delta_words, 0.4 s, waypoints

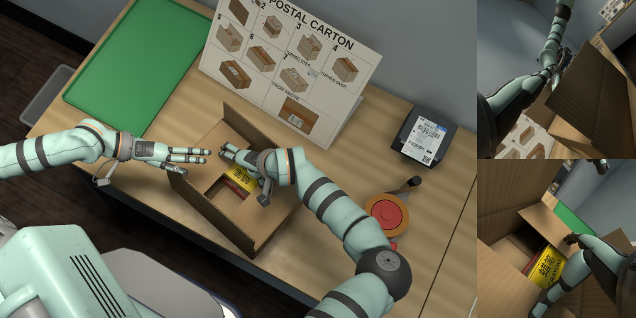R 27 1141 393, -5 100 -6, -75 0 66, 81, tips 12 -31 89, 18 110 90, 4 112 90. L -120 1065 386, 51 86 1, -86 51 3, 25, tips 47 -87 63, 22 -121 81, 3 -129 86. Base. Camera 1245, 1 94 35, 100 -1 0

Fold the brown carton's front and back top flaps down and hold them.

R right 1 down 2 tipaway 0t499500500m499496503 L right 5 down 10 near 35 ccw 13 tipright 10 open 1t500500500m500500500 B500500500
